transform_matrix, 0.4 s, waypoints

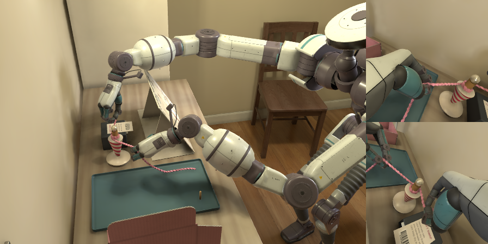R 936 -478 936, -3 -1 -100, 88 47 -3, 0, tips 24 47 134, 28 66 136, 9 55 81. L 923 -268 905, 27 -67 -69, -93 -38 0, 0, tips 21 -51 153, 33 -62 154, 9 -62 155. Base. Camera 1269 715 1759, -40 -71 -57, -87 50 0
right matrix: -0.470 0.882 -0.027 0.936 0.883 0.470 -0.009 -0.478 0.005 -0.028 -1.000 0.936; gripper: 0.000; thumb: 0.024 0.047 0.134; index: 0.028 0.066 0.136; middle: 0.009 0.055 0.081
left matrix: 0.259 -0.926 0.274 0.923 -0.635 -0.376 -0.675 -0.268 0.728 0.001 -0.685 0.905; gripper: 0.000; thumb: 0.021 -0.051 0.153; index: 0.033 -0.062 0.154; middle: 0.009 -0.062 0.155
base: 0.000 0.000 0.000

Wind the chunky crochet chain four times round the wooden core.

right matrix: -0.470 0.882 -0.027 0.930 0.883 0.470 -0.009 -0.475 0.005 -0.028 -1.000 0.936; thumb: 0.025 0.052 0.132; index: 0.029 0.061 0.134; middle: 0.009 0.054 0.082
left matrix: 0.258 -0.926 0.274 0.923 -0.635 -0.376 -0.675 -0.268 0.728 0.001 -0.685 0.905; thumb: 0.023 -0.059 0.150; index: 0.032 -0.058 0.153; middle: 0.008 -0.058 0.153
